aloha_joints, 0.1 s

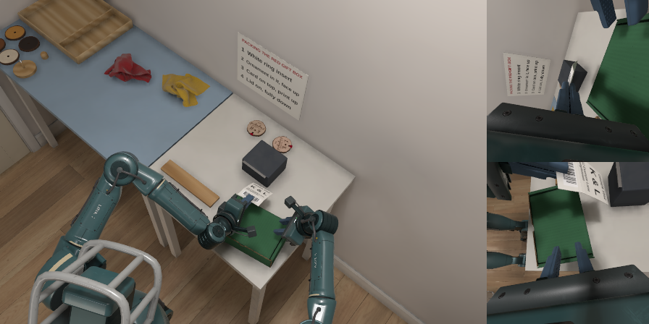R joints 101 29 -98 64 -50 77 -70, 569 -93 928, -8 55 -83, 98 19 3, 28. L joints 120 11 -118 108 -133 79 26, 559 30 969, 90 11 -42, -41 -7 -91, 0. Torso joints 266. Base. Camera 59 -347 2215, 40 33 -85, 66 -76 2
[2.097, 0.199, -2.067, 1.884, -2.325, 1.372, 0.461, 0.00, 1.755, 0.503, -1.708, 1.115, -0.874, 1.345, -1.221, 0.26, 0.266, 0.000, 0.000, 0.000]

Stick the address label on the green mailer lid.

[2.082, 0.072, -2.014, 1.900, -2.254, 1.525, 0.550, 0.01, 1.755, 0.503, -1.708, 1.115, -0.874, 1.344, -1.221, 0.26, 0.266, 0.000, 0.000, 0.000]
